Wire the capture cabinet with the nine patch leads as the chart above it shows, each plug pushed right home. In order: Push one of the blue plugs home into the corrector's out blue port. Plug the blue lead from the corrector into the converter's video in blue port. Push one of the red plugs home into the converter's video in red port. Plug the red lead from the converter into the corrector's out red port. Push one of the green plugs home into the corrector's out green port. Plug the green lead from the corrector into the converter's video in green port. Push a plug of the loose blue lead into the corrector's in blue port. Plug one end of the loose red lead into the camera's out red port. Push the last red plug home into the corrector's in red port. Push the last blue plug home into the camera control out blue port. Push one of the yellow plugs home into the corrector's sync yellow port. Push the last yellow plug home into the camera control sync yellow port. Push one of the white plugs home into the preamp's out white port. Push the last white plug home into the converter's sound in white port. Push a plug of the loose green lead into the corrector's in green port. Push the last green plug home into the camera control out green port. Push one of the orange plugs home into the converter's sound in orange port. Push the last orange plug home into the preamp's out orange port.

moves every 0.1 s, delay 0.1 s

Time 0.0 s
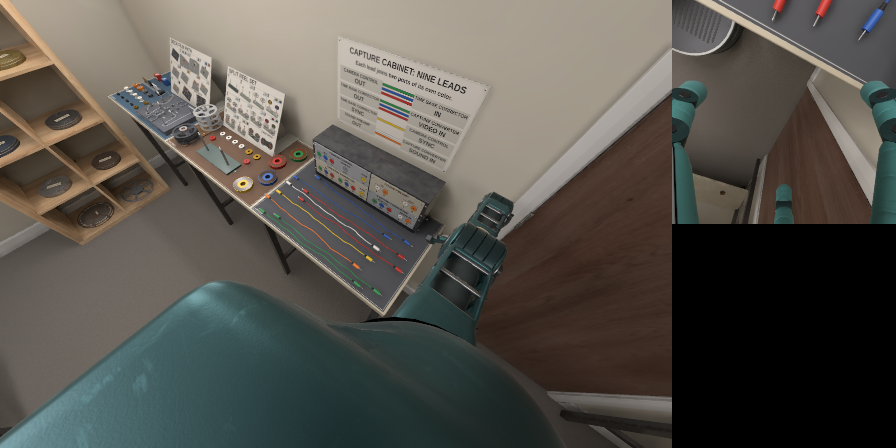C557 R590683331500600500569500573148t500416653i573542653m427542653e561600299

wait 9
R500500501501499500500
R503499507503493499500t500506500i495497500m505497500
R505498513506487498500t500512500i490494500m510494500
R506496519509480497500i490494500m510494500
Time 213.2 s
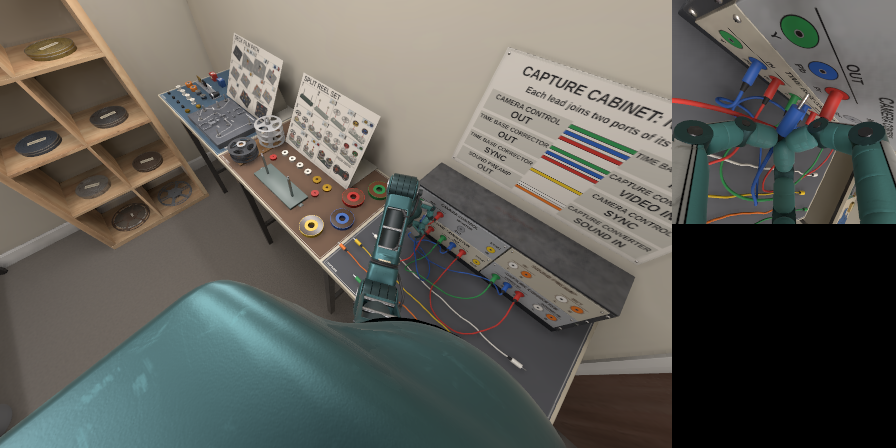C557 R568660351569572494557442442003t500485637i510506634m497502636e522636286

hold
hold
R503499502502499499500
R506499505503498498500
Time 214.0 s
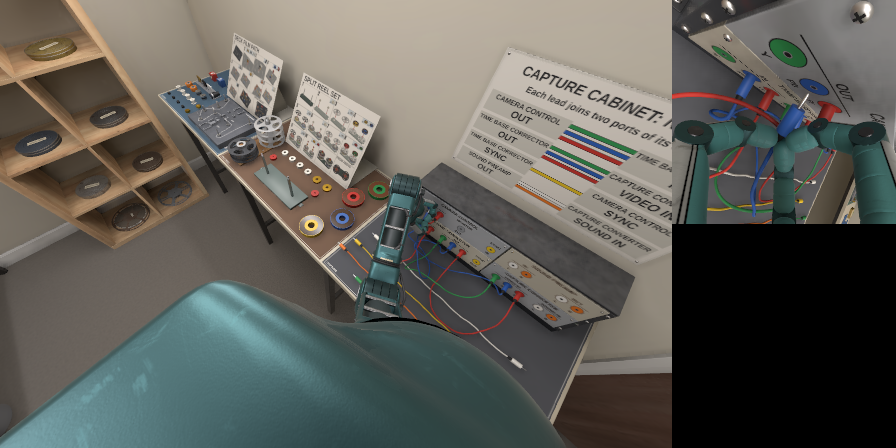C557 R572660354570571497557442441003t500485637i510506634m497502636e523635287

R504498504
R503498503501500499500
R501498502501499499500i496498498m507496495
R499496503501498499500t500507496
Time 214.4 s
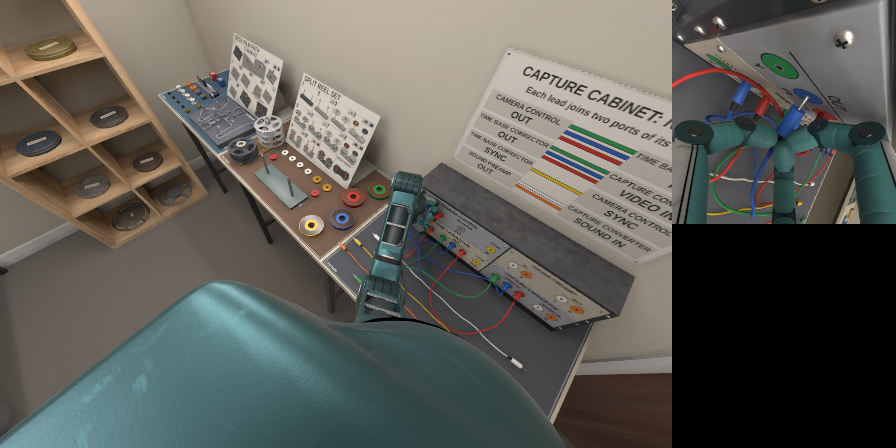C557 R572660355571571498556442441003t500485637i509505634m497502636e523634288

R498494503502497498500t500505497i498499500m505497497
R498493503503497497500
R498493504503497497500
R498493505503497498500
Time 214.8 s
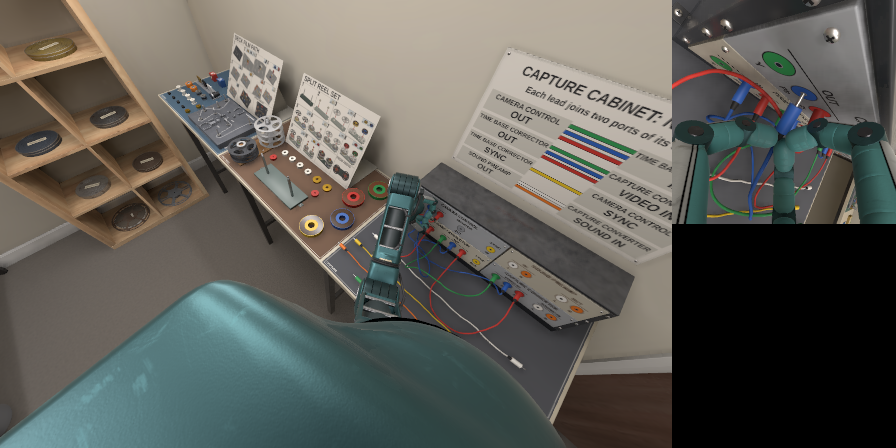C557 R571657356573568503557442442004t500485637i509505635m496502637e522636287

R498493505503497498500t500506496i497498498m506496495
R499494505502497497500
R501496505502498498500t500507496i496498497m508495494
R503497505t500508496i495497497m509495493
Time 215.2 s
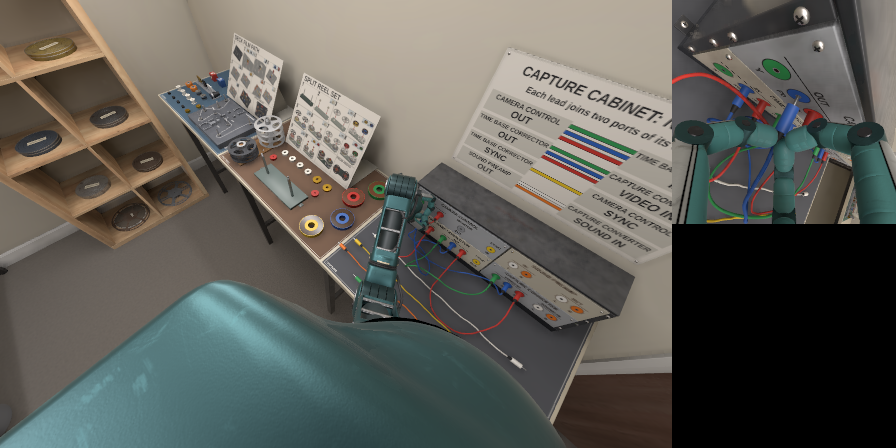C557 R570655358575566508558442443004t500485637i509505635m496502638e521636286

R504498504501500499500
hold
Rt500508495i495497496m510494492
hold
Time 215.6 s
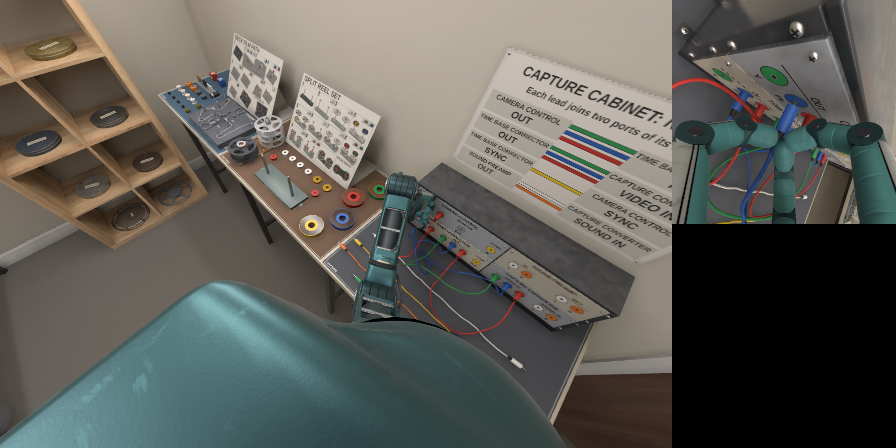C557 R570655358575566509558442443003t500485637i509505635m496502638e521636286

hold
R501499500t500506496i498499497m505497494
R500499499501499499500t500501498i503502500m495503498
R501501500507494496500t500497499i507504501m489506499
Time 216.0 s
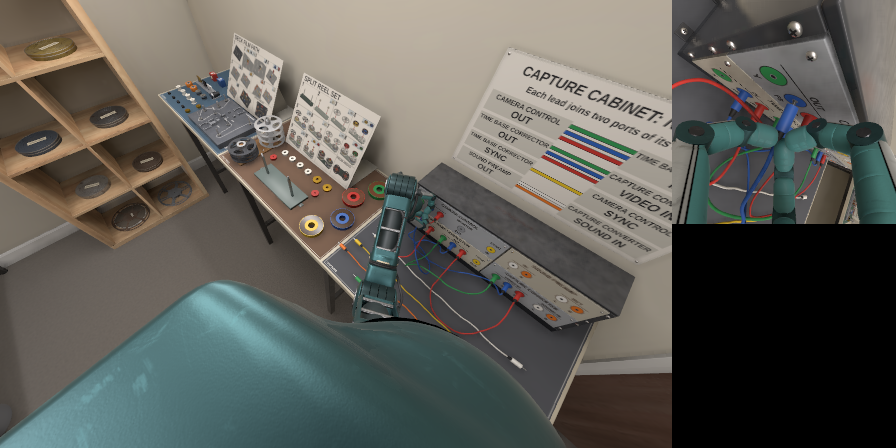C557 R570655358575565509558442443004t500485637i509505635m495503637e521636285

R501502501513488493500m488507499
R501501502516486491500t500496500m488507500
R502501502516485491500t500497501m495503501
R502503503516485491500t500499500
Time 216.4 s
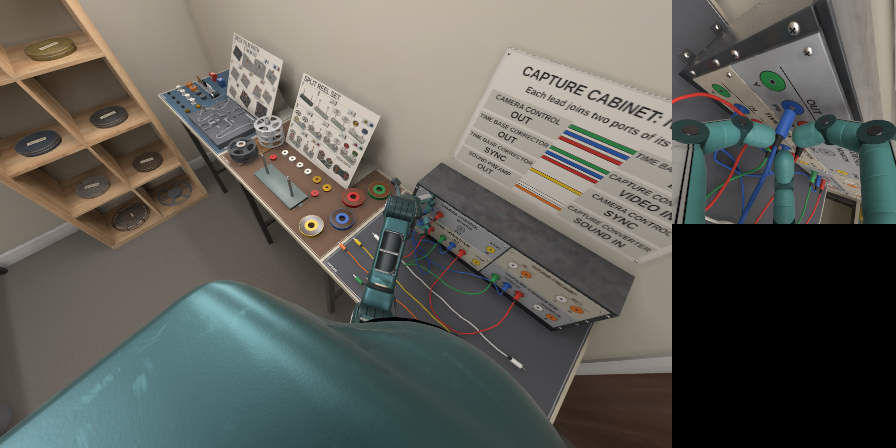C557 R571655360577549541563448443021t500481636i516509636m483510636e518644271

R502503503516485490500m501499500
R502502503516485490500m501499500
R502502504516486491500t500503500i498499500m503499500
R504502505513491491500t500502499i498499499m502499499
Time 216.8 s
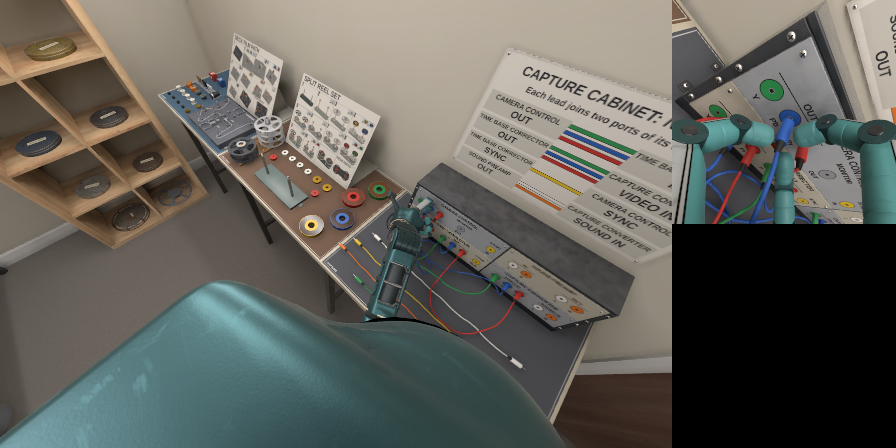C557 R571655362572529563568451445020t500482636i516509636m484510636e516648258

R505502506509496491500t500506497i492495495m508496496
R505502506t500504500i497498500m503498501
Ri497498501m497502503
R502502505501500500500t500497502i499499503
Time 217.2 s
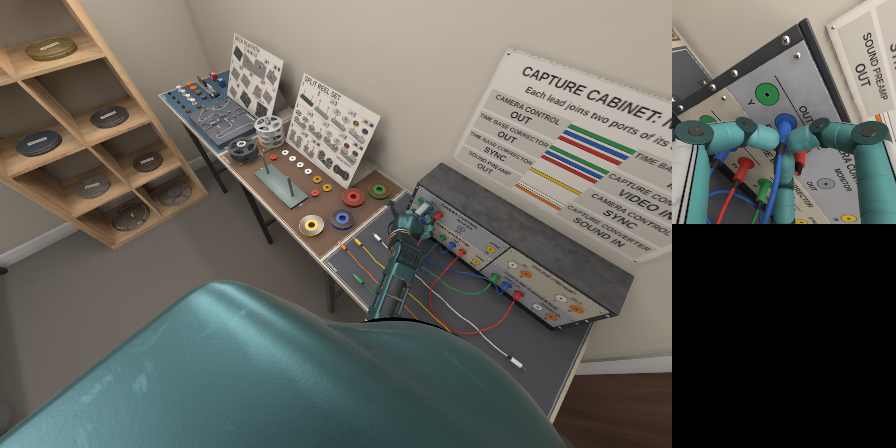C557 R572655362572518567565451442011t500487635i511506636m486508634e515648255

R503501505i497498501
Ri496498500
Ri496498500
Rt500506497i494496495m505497498
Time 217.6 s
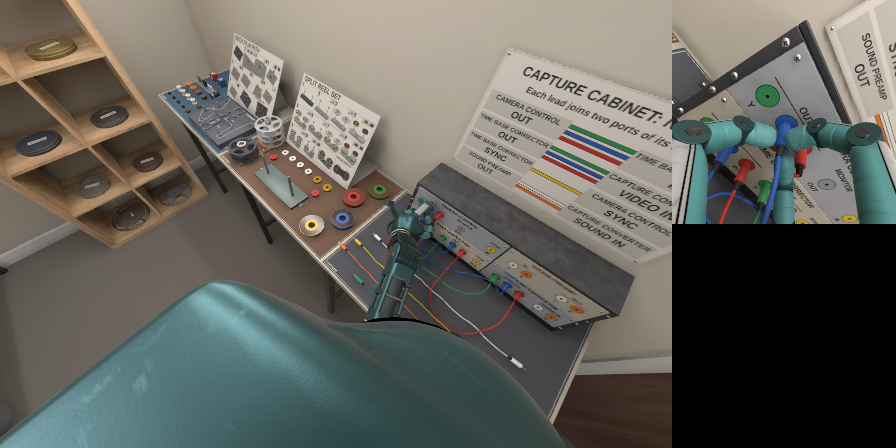C557 R572655362573517567565451442013t500483637i508505637m484509635e515648255

Rt500514491i485491486m515491490
R503502504t500520485i478487475m522487481
Ri478487476m521488483
Rt500518487
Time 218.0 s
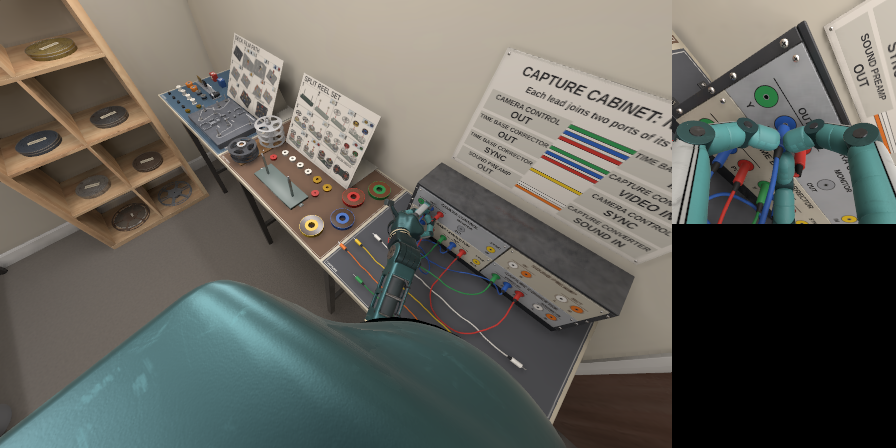C557 R572654362573517567565451442008t500487635i507504635m487508633e515648255

R503503504
R505503505t500519486m522488482
R506503506t500519485i477487477m522487481
R508503508
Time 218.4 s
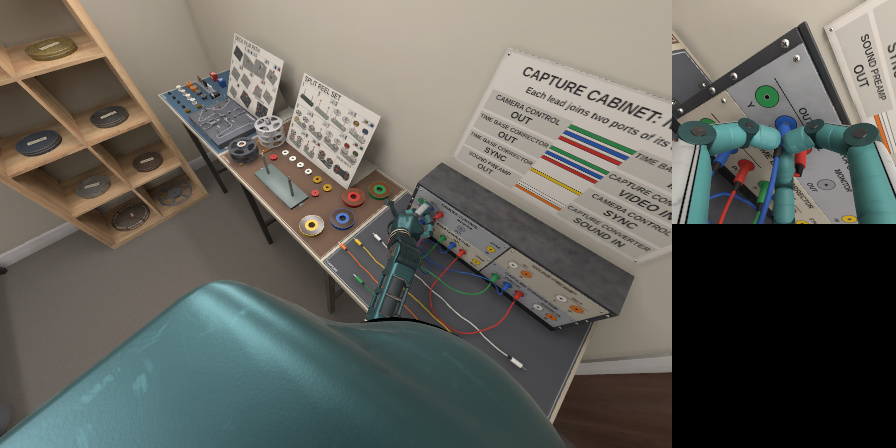C557 R572655363572517567565451442008t500487636i507504635m487508634e515648255

R510503510
R512503512
R514504513
R516504515
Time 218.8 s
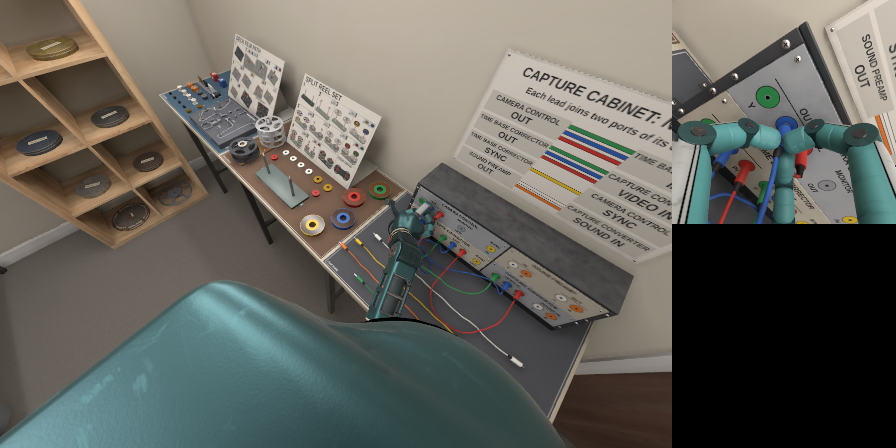C556 R574655364572517567565451442007t500487636i507504632m486508634e517648257

R516504515
R515504514i478488483
hold
Ri480489489
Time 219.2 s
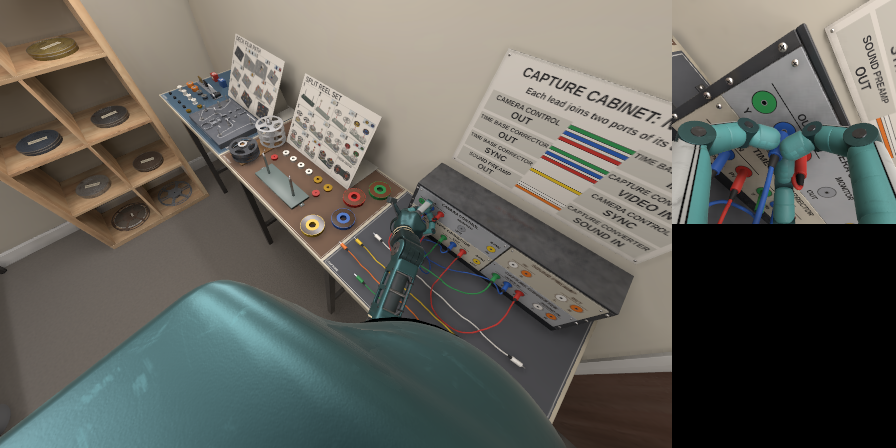C556 R575654365572517567565451442006t500487636i505503627m486508635e517648259

hold
R511506509
R507507506
R504507503i483490491m523487479
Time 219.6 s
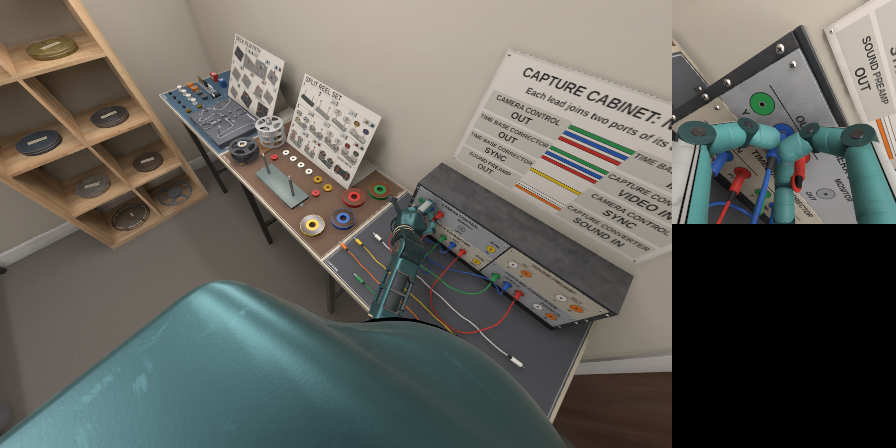C557 R575654365572517567565451442006t500487637i503502627m486508636e517648258

R502507501t500514489i490494497m518490485
R501506500t500502496i504502505m506497495
Rt500493500i514508509m497502500
R501506500t500491500i517510509m495503500
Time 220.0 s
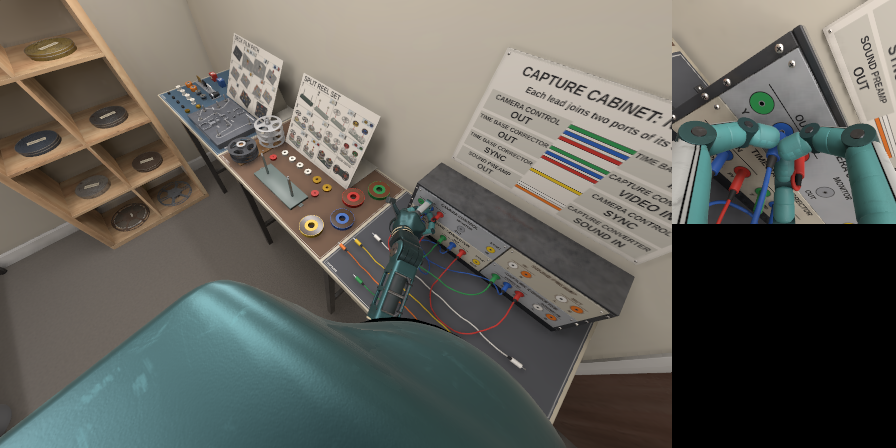C557 R573655363572517567565451442012t500484636i510506633m487508635e515648256

R499503499t500491500i516509506m493504501
R497499498t500496499i508504502m494504501
R493498493498500501500t500500499i501501500m495503501
R488498487497500503500m496502501
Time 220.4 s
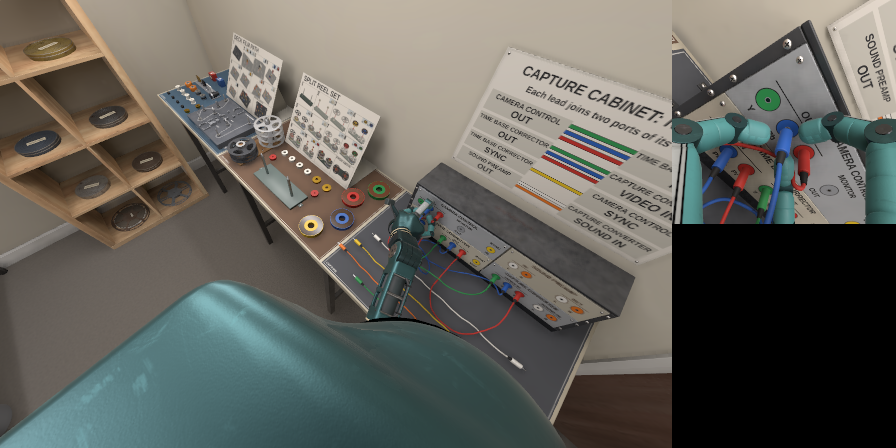C557 R571655362572518567566451443029t500478636i520512637m481511636e514648254

R482497482495500506500
R480495480493500507500m499501501
R487497487495500505500m502499500
hold
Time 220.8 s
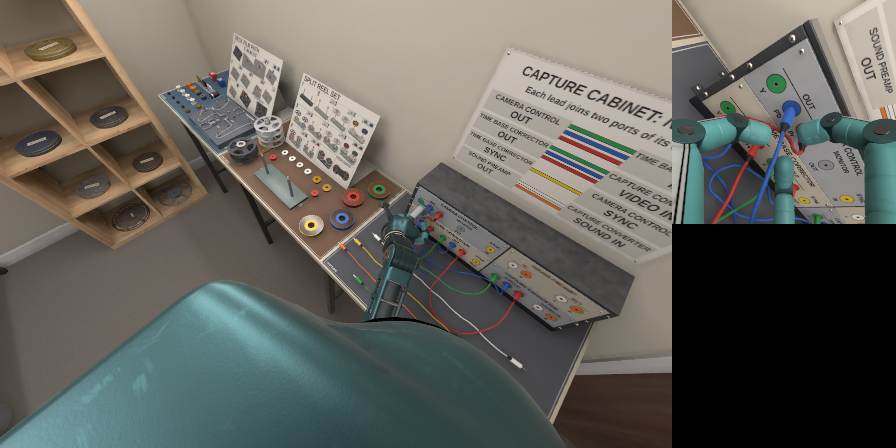C557 R565654356570529565570452446029t500479636i519511637m479512637e512649251

Rm503498499
hold
hold
hold
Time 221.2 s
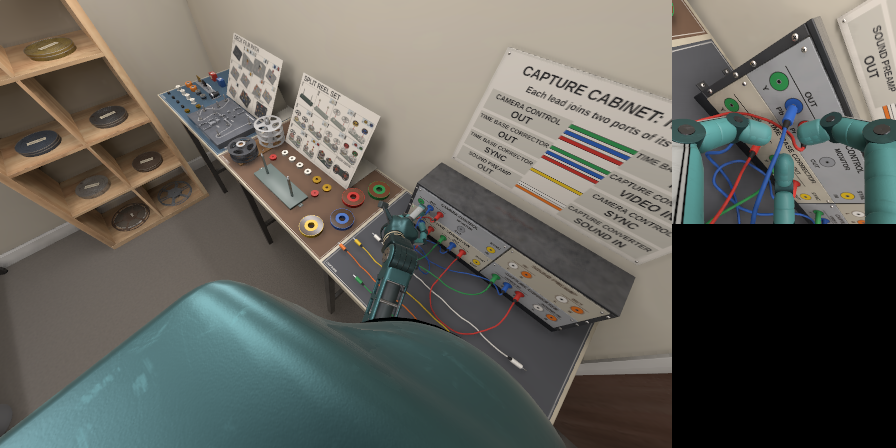C557 R564654355570529565570452446026t500479636i519511637m482511636e512649250

hold
R507502507503500496500
R513504514506500493500t500502500i497498500m502499500
R514504514506500494500t500501499i497498498m502499499
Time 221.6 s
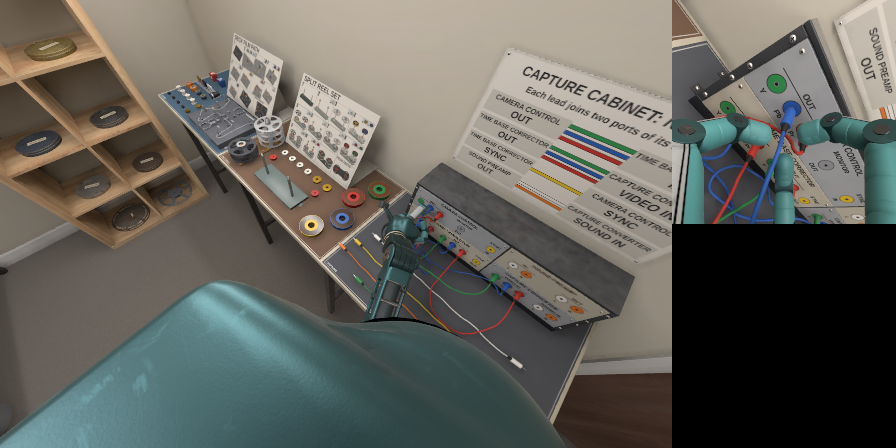C557 R567655358572523566567451444026t500479636i519511637m482510636e513649251

R511502510504500496500t500506497i491495495m508495495
R508500507t500504500i497498500m503498500
R506499505501500499500i497498501m503498501
R503500503t500502502i499499503m501499503
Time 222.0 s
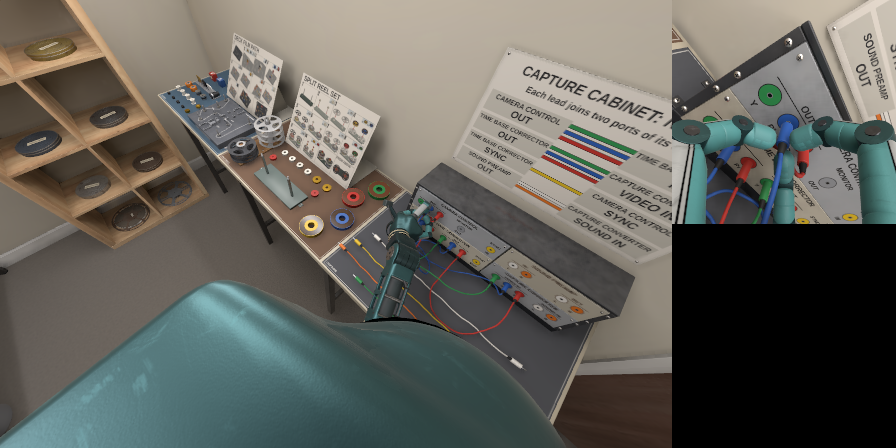C557 R571655362572517567565451442015t500484635i513508635m487508635e514648254

Rt500503501i497498501m500500502
R501500501t500504500i496498500m498501501
Rt500505500i496497500
Rt500499500i496498500
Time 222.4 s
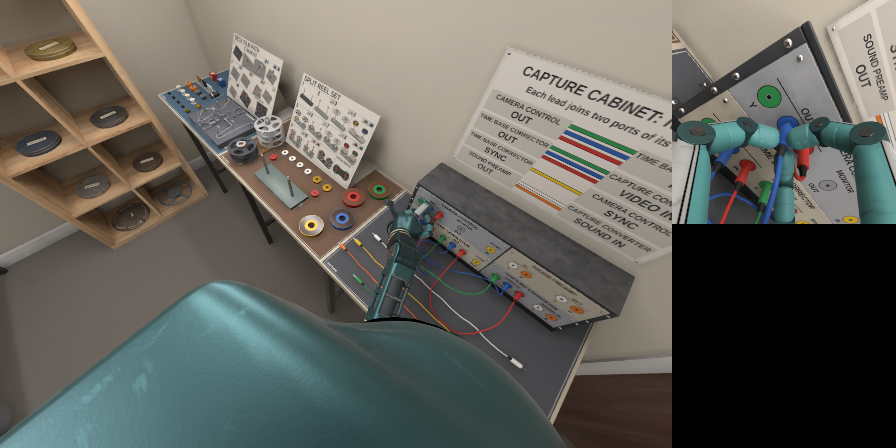C557 R571655362572517567565451442010t500488637i510506637m486508636e514648254

Rt500504497i494497496m506497497
Rt500511491i485491486m516491488
Rt500517487i479488479m522487481
Rt500513491i483490484m518490486
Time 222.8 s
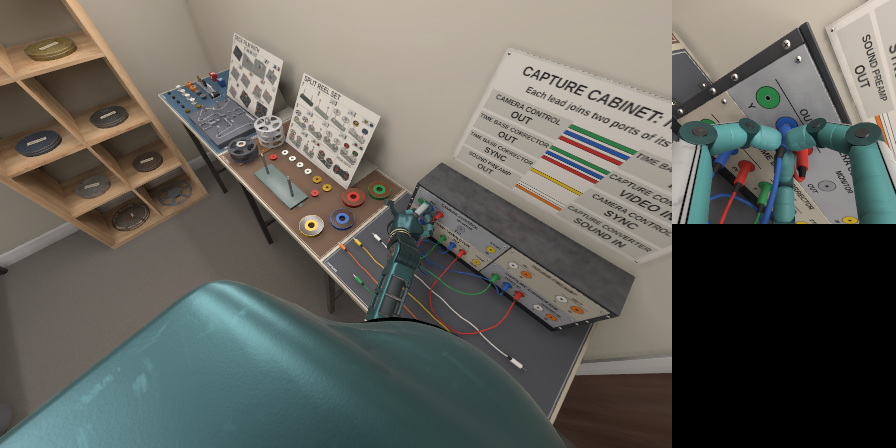C557 R572655362572517567565451442008t500488635i509505636m488507635e514648254

Rt500514490i482489482m519489485
Rt500513491i483490484m518490486
R501502500
R502502501t500514489i481489482m519489484
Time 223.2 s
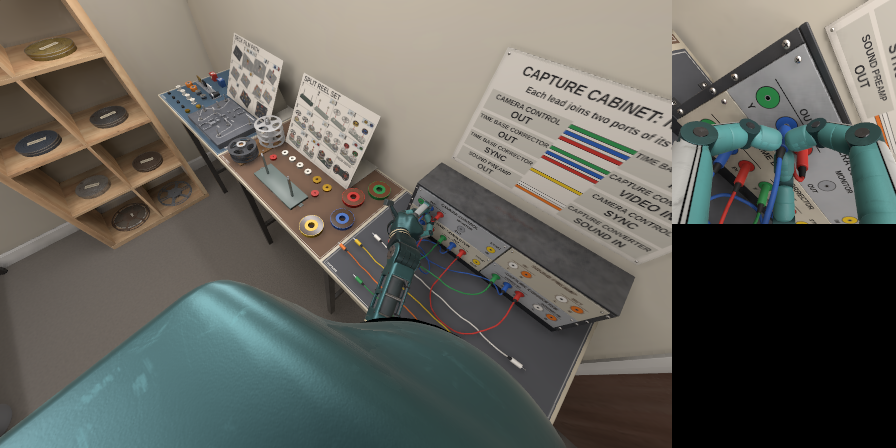C557 R572655362572517567565451442007t500489636i509505636m488507636e514648254

R503502503t500516487i479488480m521488481
R505502504t500518485i477487477m523486478
R507502506i476486476m524486477
R509502507
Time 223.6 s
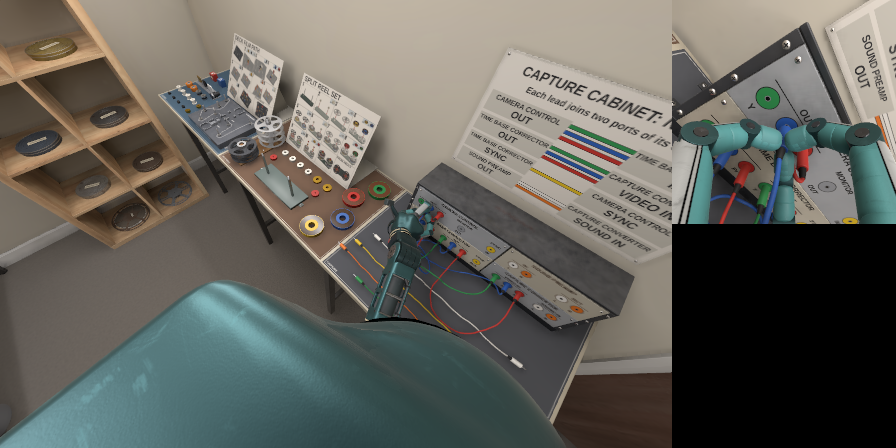C557 R573655363572517567565451442007t500489636i509505635m487507635e515648256

R510503508
R511503510
R511503510
R510504508
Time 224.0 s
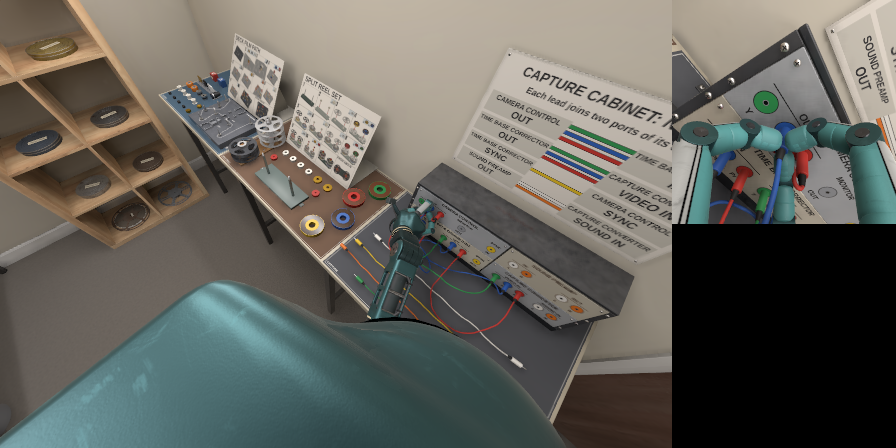C557 R574655365572517567565451442007t500489635i509505635m487507635e517648258

hold
hold
R507504505
R504503502i477487478m524486479
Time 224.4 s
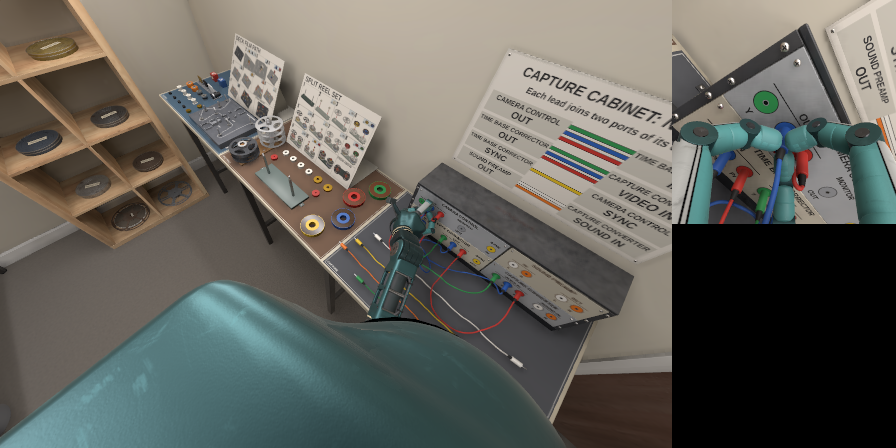C557 R574655364572516567565451442007t500489635i509505635m487507635e516648257

R502503501t500512490i483490485m518489485
R502502500t500500497i497499495m505497495
R501502500t500491501i508505501m495503501
R501502499t500489502i510506501m494504501
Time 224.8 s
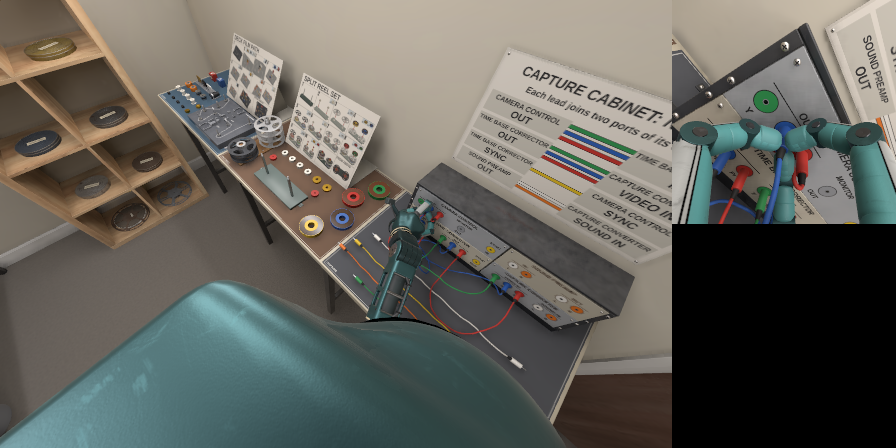C557 R573655363572517567565451442010t500486635i510506634m488507634e515648256

R500500499t500490502i511507502m492505502
R498498497t500496501i506503502m493504502
R492498492499499501500i502501501m495503502
R487498487497500503500t500501500
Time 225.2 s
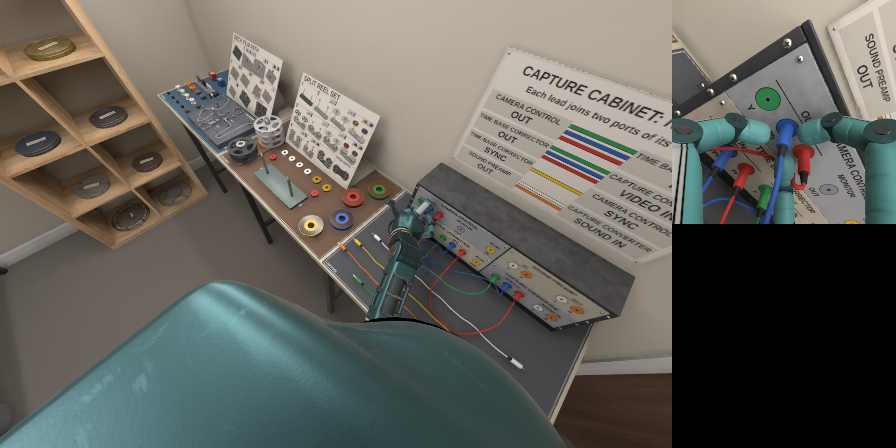C557 R571655362572518567566451443029t500478637i520511637m480511637e514648254

R483496482494500506500
R480493480494501508500
R481490479498508511500m502499500
R486488477502516514500i499500500m503499499
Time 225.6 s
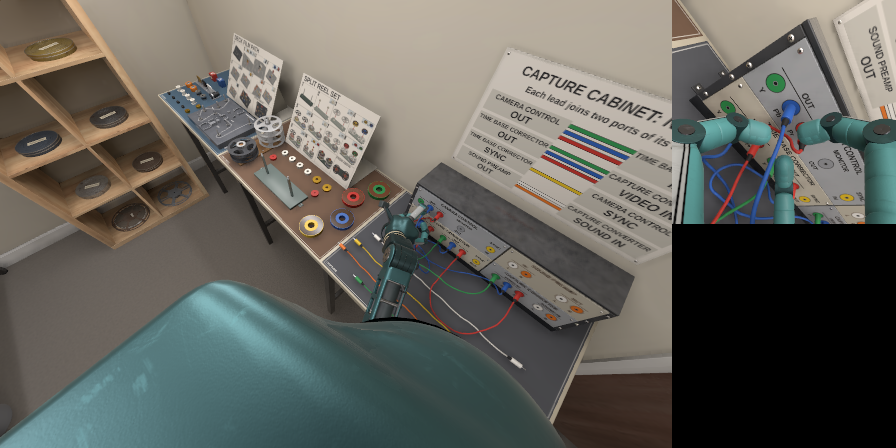C557 R564653354572531562569456442029t500478637i519511637m479512637e511649250

R491488465506523519500
R497490451508528523500
R505495442507529523500
R513499439507527522500
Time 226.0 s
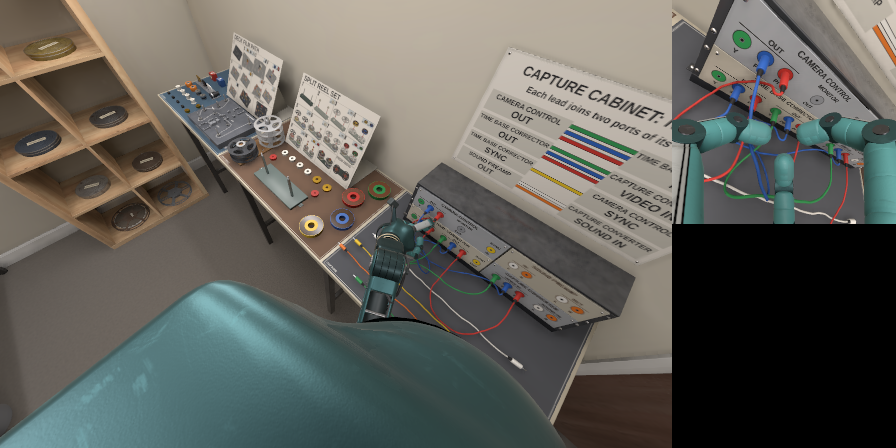C557 R562649333578550537551481416027t500478637i519511637m481511637e509649242

R518504439507526520500
R521507441506524519500
R522510442505523518500
R524511442505522517500
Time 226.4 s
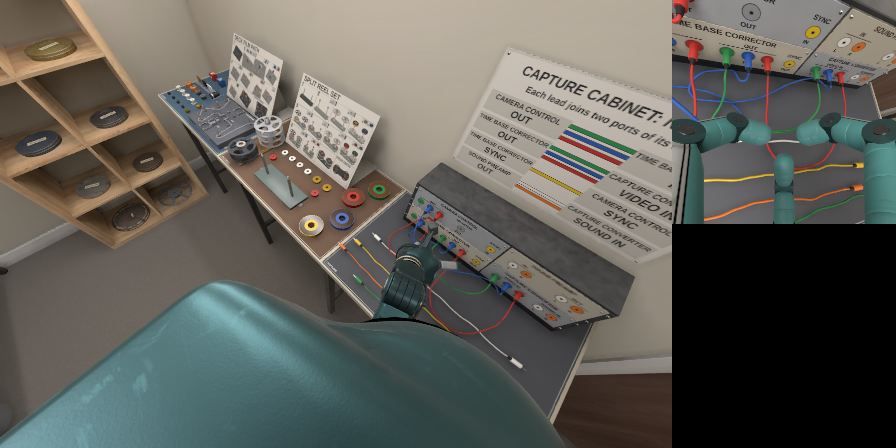C557 R571653304569571514517503401027t500478637i518511637m481511637e504649234

R525512443505522517500
R527513444505522517500
R529515445505523517500
R530517446505524519500
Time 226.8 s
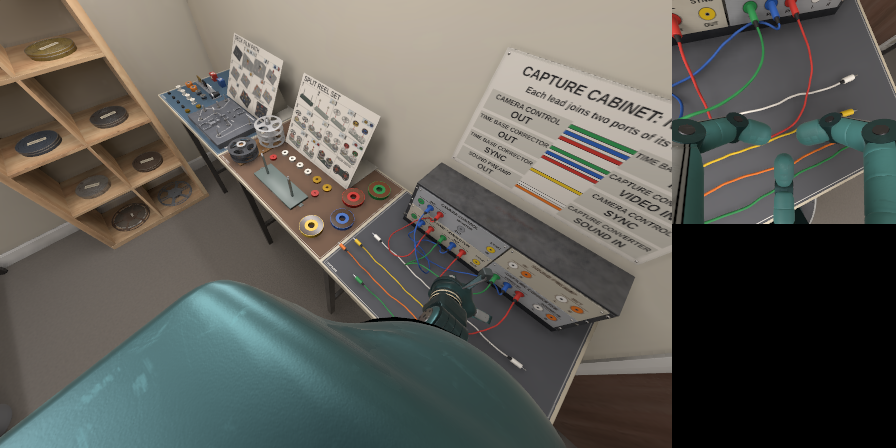C557 R581658282553585502486511402027t500478637i518511637m481511637e501649238

R531519447506526521500
R532521450506527522500
R530522460507528522500
R527521471506528522500
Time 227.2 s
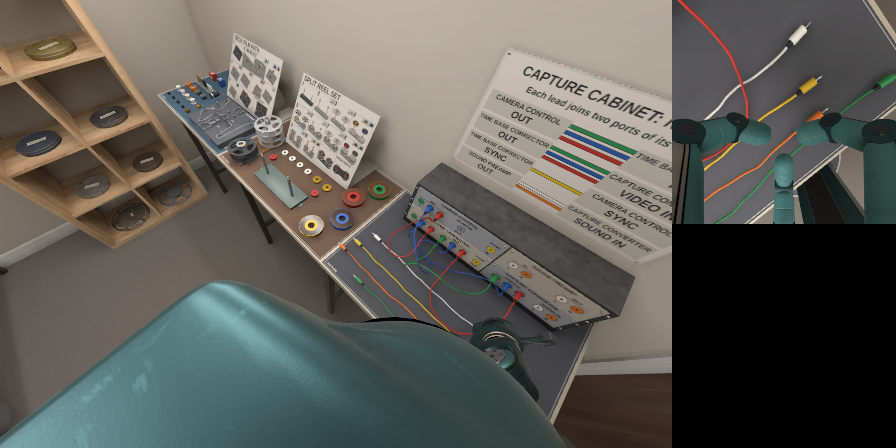C557 R594669260517598497441508420027t500478637i518511637m481511637e516649242

R520518484505524518500
R512513495504517513500
R505506500502509507500
R501501501
